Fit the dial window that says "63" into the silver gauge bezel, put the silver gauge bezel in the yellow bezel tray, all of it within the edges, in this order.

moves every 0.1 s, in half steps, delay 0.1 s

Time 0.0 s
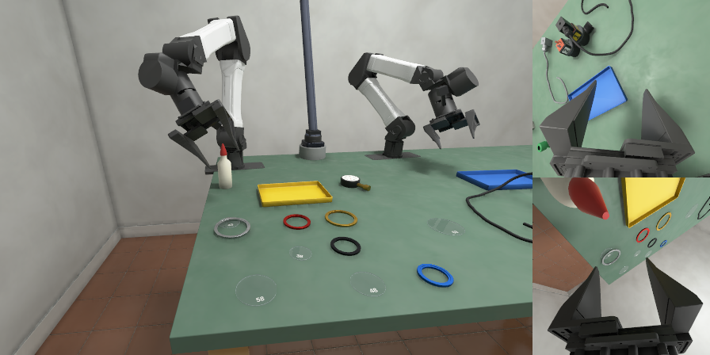C520 R475538394548573452587452514075 L634541426505576436427547550075

hold
R509486487494496508500
R522462469483492520500
R554458449481480527500
R590466430484466532500
R623476416486458531500
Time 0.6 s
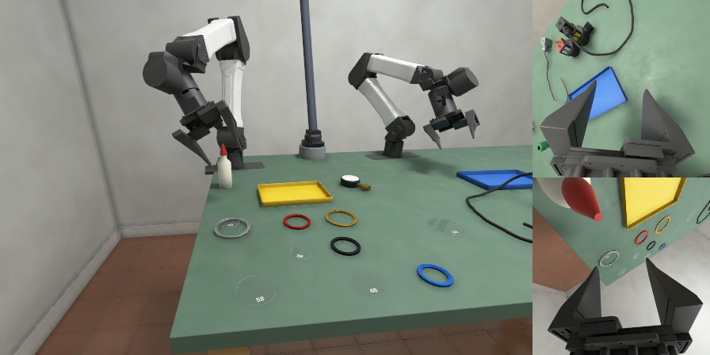C520 R478538393548574454587455519075 L634541426505576436427547550075

R645490413492456529500
R658510420496458528500
R664516427495464526500
R665516429491470526500
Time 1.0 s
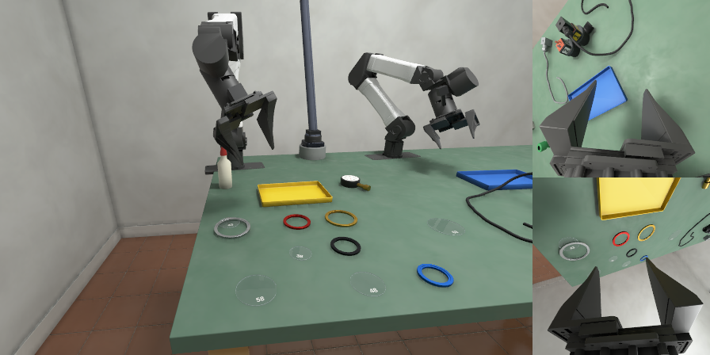C520 R499535383550578462584467544075 L634541426505576436427547550075

R668516428486476525500
R671522429483482522500
R674530432481486520500
R674536434480490518500
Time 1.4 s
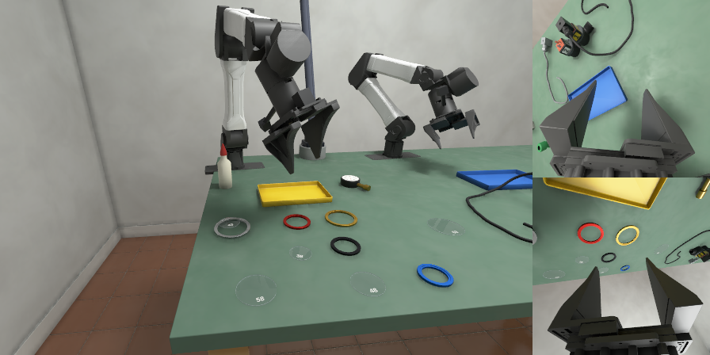C520 R525538376548582470577478560075 L634541426505576436427547550075

R674540434478496517500
R673544437477498513500
R672546441476502509500
R667550451476502505500
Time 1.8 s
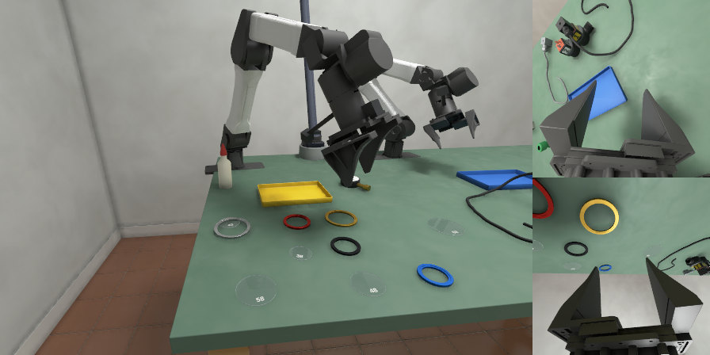C520 R551543369545583467572489568075 L634541426505576436427547550075

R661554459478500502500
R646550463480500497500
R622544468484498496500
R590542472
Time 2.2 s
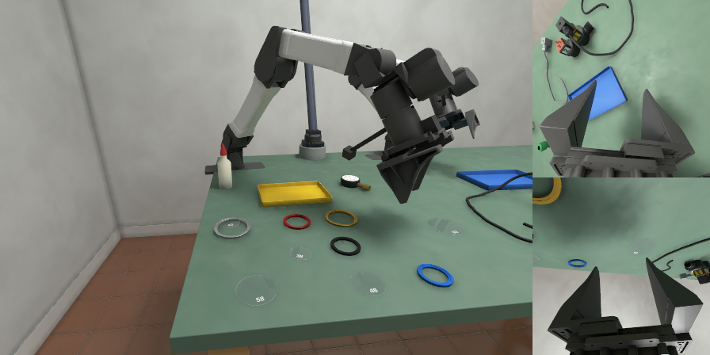C520 R574550365544581461570497572075 L634541426505576436427547550075

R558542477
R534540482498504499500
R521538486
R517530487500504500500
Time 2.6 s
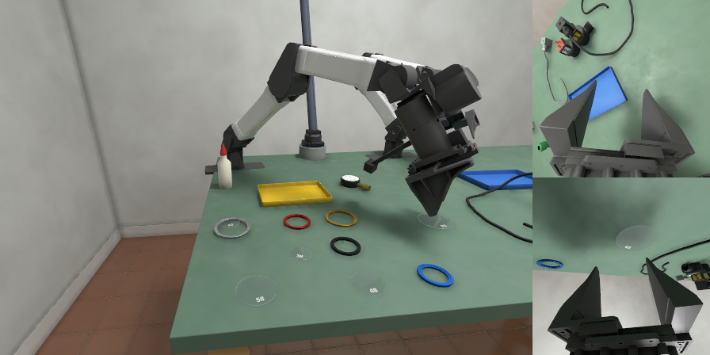C520 R584555362546579459568498573075 L634541426505576436427547550075

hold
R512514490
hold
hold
